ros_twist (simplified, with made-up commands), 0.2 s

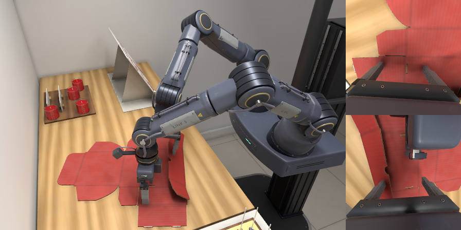R 534 60 53, 16 -2 -99, 96 -22 16, 101. L 597 183 15, 2 1 -100, -30 -95 -1, 109. Base. Camera 669 789 726, -20 -79 -58, -97 24 0

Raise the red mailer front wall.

right_twist: {linear: {x: 0.010, y: -0.003, z: -0.036}, angular: {x: 0.03, y: 0.09, z: 0.01}}
right_gripper: {position: 0.100}
left_twist: {linear: {x: 0.000, y: 0.000, z: 0.000}, angular: {x: 0.00, y: 0.00, z: 0.00}}
left_gripper: {position: 0.110}
cmd_vel: {linear: {x: 0.000, y: 0.000}, angular: {z: 0.00}}
